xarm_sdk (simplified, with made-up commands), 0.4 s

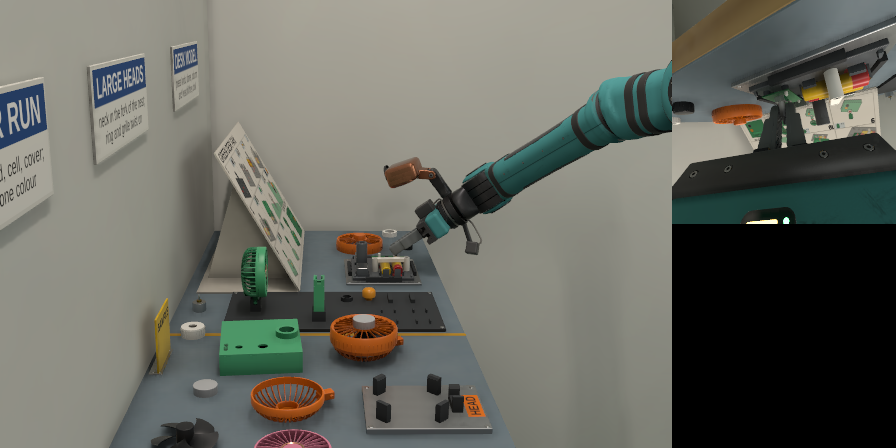R 781 -306 43, 76 24 -60, -30 95 0, 8. Base. Camera 77 1109 509, 50 -83 -26, -86 -52 1
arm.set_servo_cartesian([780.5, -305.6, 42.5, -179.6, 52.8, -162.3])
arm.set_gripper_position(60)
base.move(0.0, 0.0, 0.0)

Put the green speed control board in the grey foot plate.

arm.set_servo_cartesian([780.6, -305.8, 46.2, -179.6, 52.7, -162.3])
arm.set_gripper_position(45)
base.move(-0.1, 0.1, 0.0)
